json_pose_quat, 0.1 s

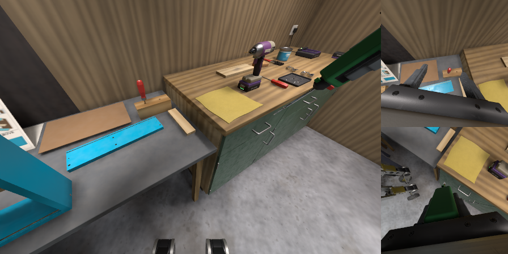R 409 -343 363, 25 35 -90, 96 -21 18, 42. L 591 245 531, 64 25 -72, 22 -96 -14, 80. Base. Head 0 44. Camera 122 0 461, 72 0 -70, 0 -100 0
{"right": {"position": [0.409, -0.343, 0.363], "rotation": [0.056, -0.749, -0.624, -0.213], "gripper": 0.042}, "left": {"position": [0.591, 0.245, 0.531], "rotation": [0.107, -0.925, -0.079, -0.356], "gripper": 0.080}, "base": [0.000, 0.000, 0.000], "head": [0.000, 0.770]}

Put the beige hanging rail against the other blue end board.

{"right": {"position": [0.409, -0.343, 0.364], "rotation": [0.056, -0.749, -0.624, -0.214], "gripper": 0.031}, "left": {"position": [0.595, 0.212, 0.473], "rotation": [0.104, -0.932, -0.111, -0.329]}}
